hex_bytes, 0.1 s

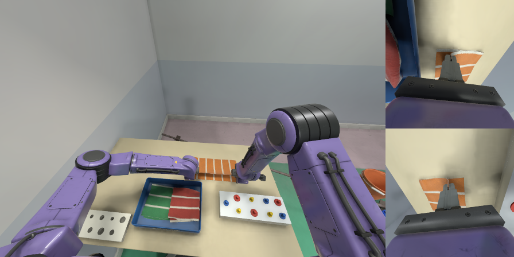R 251 699 340, 8 93 35, -8 36 -93, 2. L -8 701 360, 5 94 35, 7 -35 93, 2. Base. Head 3 44. Camera 1535, 0 70 72, 100 0 0

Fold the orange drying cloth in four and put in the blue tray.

800800800800800800FFF800800800800800800FFF800800800800800
